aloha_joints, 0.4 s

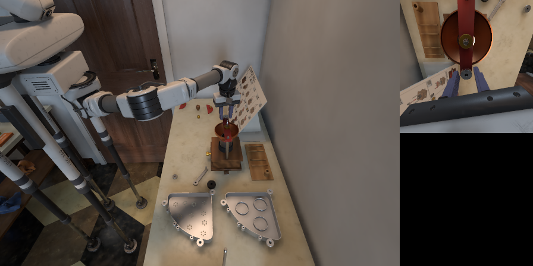R joints 37 107 -96 86 -72 86 125, 803 64 229, -1 -1 -100, -97 -22 1, 33. Torso joints 668. Base. Camera 720 -667 786, -4 74 -67, 100 1 -5
[0.640, 1.869, -1.677, 1.500, -1.263, 1.501, 2.176, 0.30, 0.668, 0.000, 0.000, 0.000]

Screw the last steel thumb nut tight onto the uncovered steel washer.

[0.638, 1.882, -1.665, 1.490, -1.251, 1.518, 2.166, 0.31, 0.668, 0.000, 0.000, 0.000]
